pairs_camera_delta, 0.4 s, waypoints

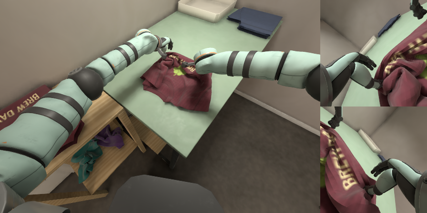R 210 -207 622, 17 22 96, 35 -92 15, 40, tips 13 13 104, 17 66 105, 3 65 105. L 40 -291 681, 21 25 95, -51 86 -11, 41, tips 13 -12 105, 18 -65 105, 3 -66 106. Base. Camera 476, -3 -53 -85

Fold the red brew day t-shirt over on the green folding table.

R: position x=+0 y=+0 z=+0 rotation rx=+0.0 ry=+0.1 rz=+0.0 grip=+1 thumb thumb_x=+0 thumb_y=-1 thumb_z=+0 index index_x=+0 index_y=+0 index_z=+0 middle middle_x=+0 middle_y=+0 middle_z=+0 | L: position x=-1 y=+1 z=+0 grip=-1 thumb thumb_x=+0 thumb_y=-1 thumb_z=+0 index index_x=+0 index_y=+0 index_z=+0 middle middle_x=+0 middle_y=+1 middle_z=+0 | base forward=+0 left=+0 turn_left=+0.0
